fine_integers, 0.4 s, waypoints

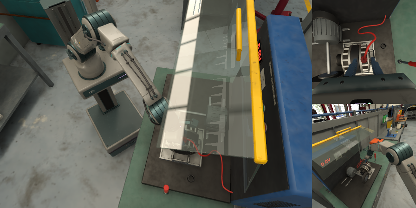R 720 160 1066, 26 27 -92, 71 -71 -1, 40. Camera 906 -53 1795, -45 25 -86, 54 84 -4
71978,15983,106577,-27161,-11219,-5320,3959

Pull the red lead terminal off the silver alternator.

72619,16611,104658,-27154,-11229,-5365,3959
